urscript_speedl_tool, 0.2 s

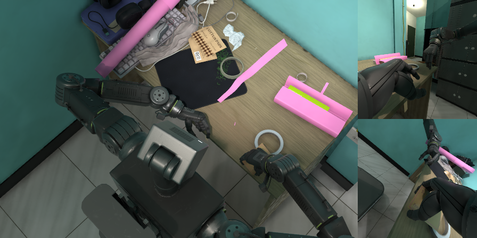R 184 1569 497, -3 100 -2, -68 0 74, 36, tips 13 13 105, 20 69 105, 5 54 104, -8 34 51, -18 34 46. L 23 1555 603, 33 60 -73, -93 32 -16, 15, tips 12 -20 105, 13 -59 105, 6 -37 62, -8 -34 55, -18 -32 50. Camera 2359, -3 92 40, 100 4 0

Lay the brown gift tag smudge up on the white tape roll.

speedl(in_tool([-0.111, 0.040, -0.007, -0.04, 0.15, -0.01]), a=5) # right
rq_move(188) # right
set_thumb([0.000, 0.000, 0.000]) # right
set_index([0.000, 0.000, 0.000]) # right
set_middle([0.000, 0.000, 0.000]) # right
set_ring([0.000, 0.000, 0.000]) # right
set_little([0.000, 0.000, 0.000]) # right
speedl(in_tool([-0.035, 0.075, 0.001, 0.36, 0.55, -0.22]), a=5) # left
rq_move(206) # left
set_thumb([0.000, 0.000, 0.000]) # left
set_index([0.000, 0.000, 0.000]) # left
set_middle([0.000, 0.000, 0.000]) # left
set_ring([0.000, 0.000, 0.000]) # left
set_little([0.000, 0.000, 0.000]) # left
